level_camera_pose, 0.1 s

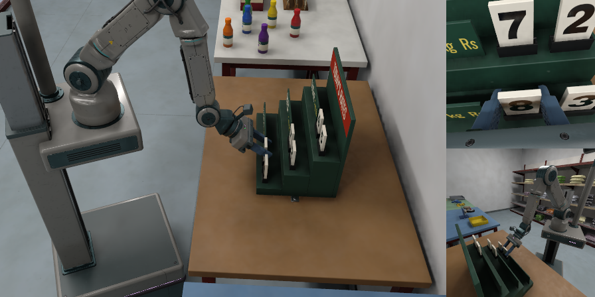R 138 938 1016, 80 59 -4, -5 1 -100, 46. Base. Camera 1017, 0 68 73, 100 0 0
R535735504580559496495501400046 B500500500

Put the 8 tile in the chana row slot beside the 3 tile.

R534735504580559496495501400060
